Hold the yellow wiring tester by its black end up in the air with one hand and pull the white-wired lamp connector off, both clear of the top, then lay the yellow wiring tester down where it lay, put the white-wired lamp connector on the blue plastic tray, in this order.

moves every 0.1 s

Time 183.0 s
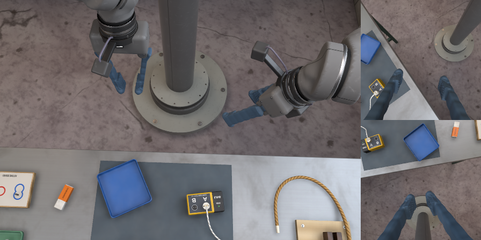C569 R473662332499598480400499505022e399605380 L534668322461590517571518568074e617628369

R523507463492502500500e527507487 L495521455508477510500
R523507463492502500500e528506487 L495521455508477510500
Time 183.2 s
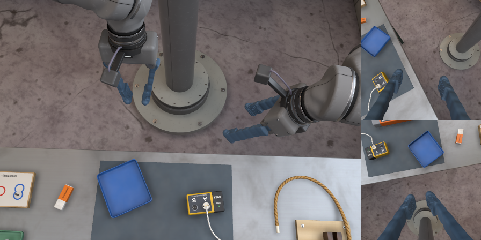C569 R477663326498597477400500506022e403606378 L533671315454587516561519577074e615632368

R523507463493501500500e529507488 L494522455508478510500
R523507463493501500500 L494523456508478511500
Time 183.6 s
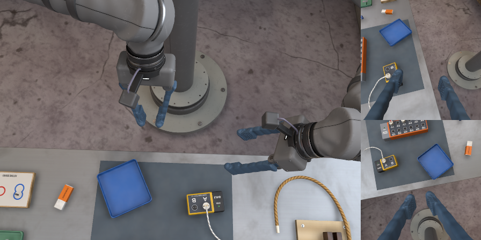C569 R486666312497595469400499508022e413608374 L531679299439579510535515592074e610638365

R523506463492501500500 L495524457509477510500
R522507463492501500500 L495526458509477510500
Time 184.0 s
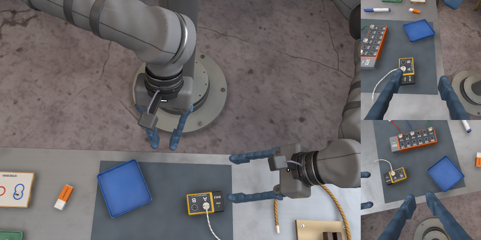C569 R493668300496592462400500509022e424610371 L530688285429571502510507599074e604645363

R520505469494501500500 L496529470507481509500
R516504475494501500500 L497526478506484507500
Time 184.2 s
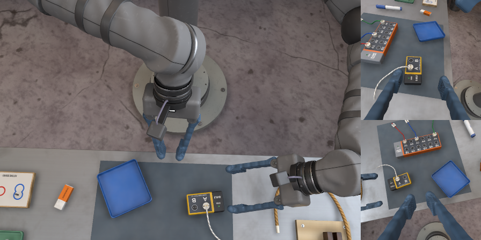C569 R496669295496591459400500510022e430611370 L530693281426567498499503600074e602649362

R512504481 L498521484504488505500
R508503488 L498515491502492503500
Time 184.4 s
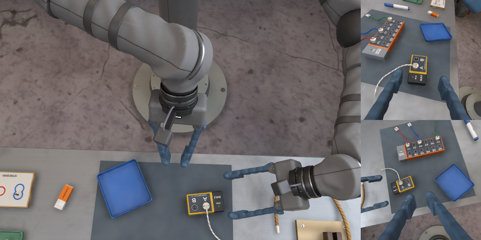C569 R498669293496591458400500510022e433612370 L529695279425565495494501600074e600651362

R503501493498500500500
hold
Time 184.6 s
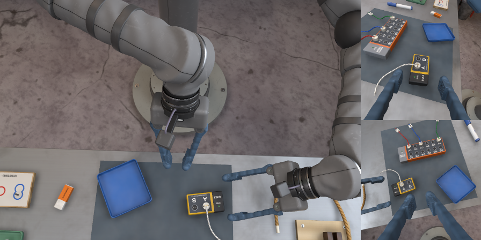C569 R499670291496590457401500510022e435612370 L529697277424565493491500600074e600653363

hold
R500500500
hold
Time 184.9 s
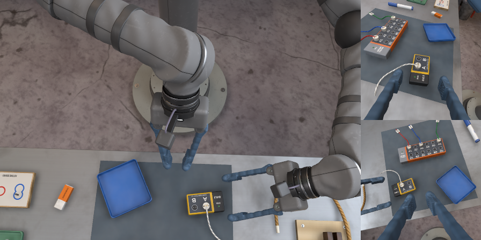C569 R499670291496590456401500510022e435612370 L529697277424565492490500600074e600653363

L500501500
L497505499
L494511499
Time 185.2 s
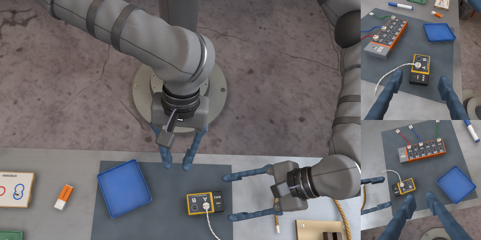C569 R499670291496590456400500510022e435612370 L529698277424565492490500600074e600653363

L489519499
L486524499
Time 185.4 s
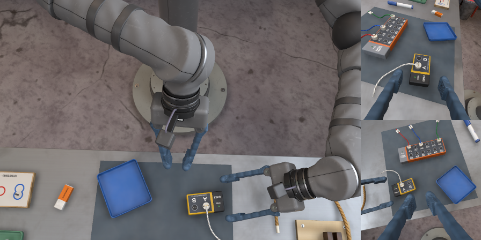C569 R499670291496590456401500510022e435612370 L528700277424565493490500600074e598654363

L485525498
L487522498
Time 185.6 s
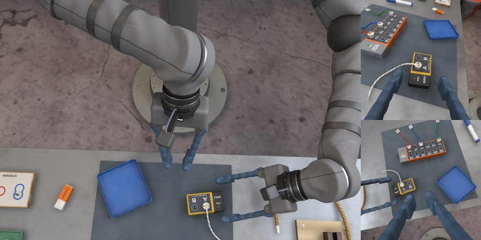C569 R499670291496590456401500510022e435612370 L526704277424564493490500600074e596656362

L491517498
L494512499
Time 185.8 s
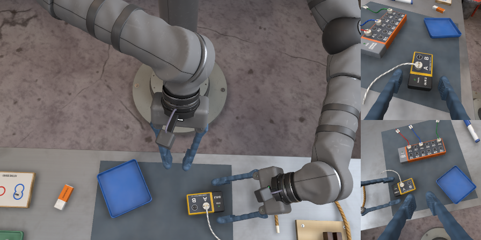C569 R499670291496590456401500510022e435612370 L523708277424564493490500600074e594657362

L496507500
hold
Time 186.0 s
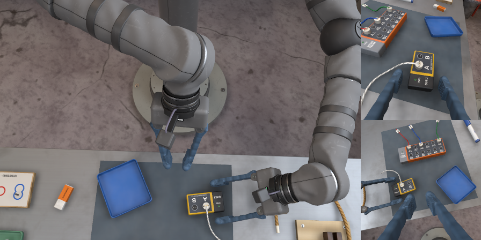C569 R499670291496590456401500510022e435612370 L523709276424564493490500600074e593658362

L499501500
L500500500500500500460
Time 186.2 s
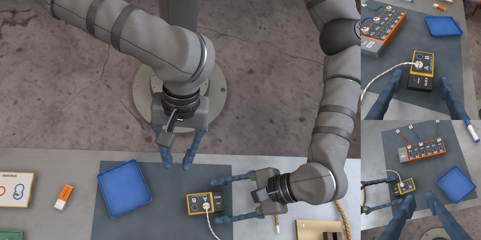C569 R499670291496590456400500510022e435612370 L522710277424565493490500600074e593658362

L500501500500500500460
L500501500500500500460
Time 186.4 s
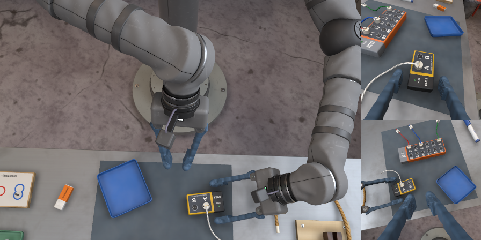C569 R499670291496590456400500510022e435612370 L522710277424565493490500600067e593658362

L500501500500500500460
L500500500500500500460
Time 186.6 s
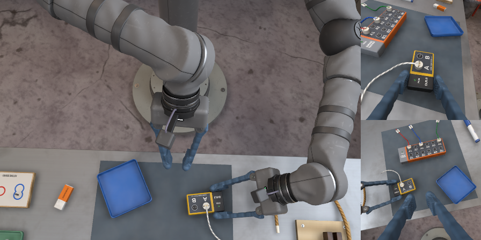C569 R499670291496590456401500510022e435612370 L522710276424565492490500600049e593658362

L500500500500500500490
L500500500500500500490
L500500500500500500490
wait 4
R504502498 L500491500496502500500
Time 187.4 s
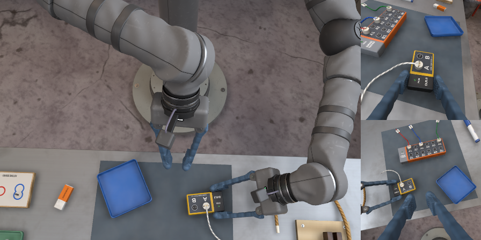C569 R499670291496590456401500510022e435612370 L522710276424565492490500600048e593658362

R508504495 L499482500492504500500
R514507492e520509499 L498469501486506501500
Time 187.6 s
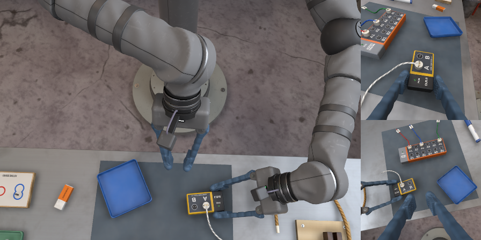C569 R499670291496590456401500510022e436613370 L522709277424564492491502600048e594658362

R518508489 L497461502482508501500
R522510488 L495458505479509501500
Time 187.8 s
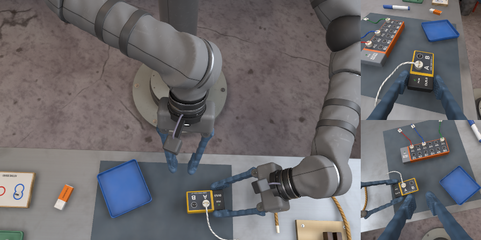C569 R503672289496590457401500510022e440614369 L522702277424563489496513599048e598657363

R523511487 L493459506478510501500
R521510488 L492465507480509501500
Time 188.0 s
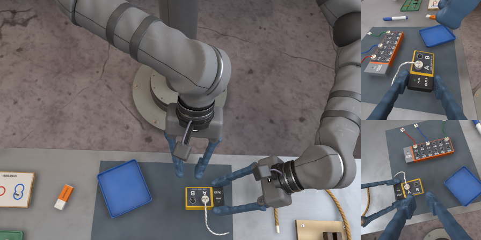C569 R506673287496590457400500510022e446616370 L521695278423562485501525597048e602656365

R518509489 L492470507482508501500e512502509
R514507492 L494477506486506501500
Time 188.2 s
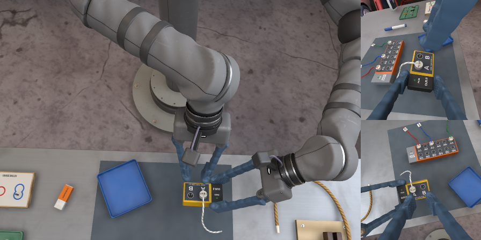C569 R509675285496590457401500510022e451617370 L519690279422560482505535593048e604656367

R510505494 L495484505490505501500
hold
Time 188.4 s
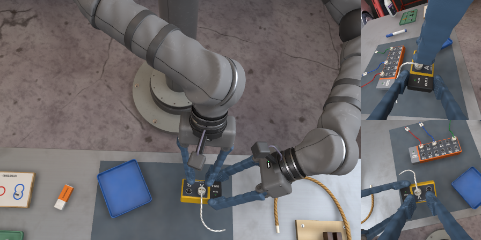C569 R511676284496590457401500510022e454618371 L518687280421558480508542591048e605656368

R503501498
hold
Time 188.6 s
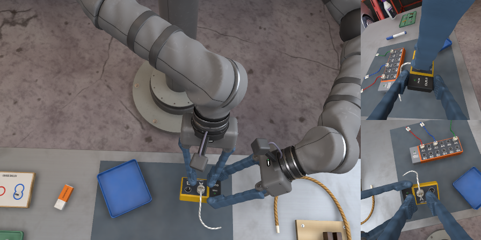C569 R512676284496590457401500510022e455618371 L518686280421558480509543590048e605656368

L500499500
hold
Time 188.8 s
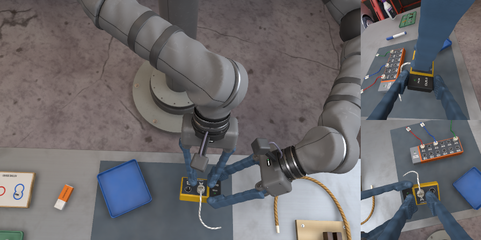C569 R512676284496590456400500510022e456618371 L518686280421558480509543590048e605656368

hold
R500504499 L500500500499500500500
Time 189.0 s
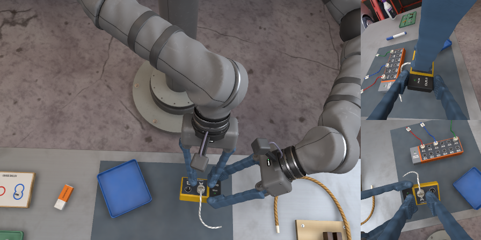C569 R512676284496590456400500510022e456618371 L518686280421558480509543590048e605656368

R500507497
R500511495
